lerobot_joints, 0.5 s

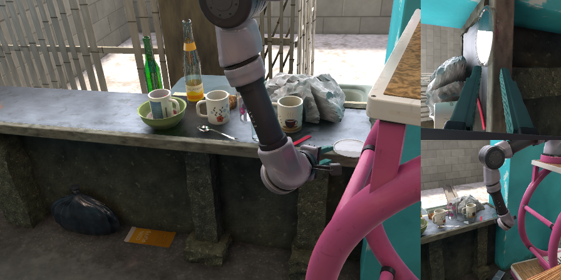R joints -2 105 1 96 115 -81 -49, 494 -298 17, -14 -92 -36, -2 37 -93, 26. Camera 255 625 654, 47 -71 -52, -86 -50 -9
{"j1.pos": -1.8, "j2.pos": 104.9, "j3.pos": 1.5, "j4.pos": 96.4, "j5.pos": 114.6, "j6.pos": -80.5, "j7.pos": -48.5, "grip.pos": 32}

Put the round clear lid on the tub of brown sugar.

{"j1.pos": -2.4, "j2.pos": 112.4, "j3.pos": 0.5, "j4.pos": 78.9, "j5.pos": 141.7, "j6.pos": -94.5, "j7.pos": -51.6, "grip.pos": 32}
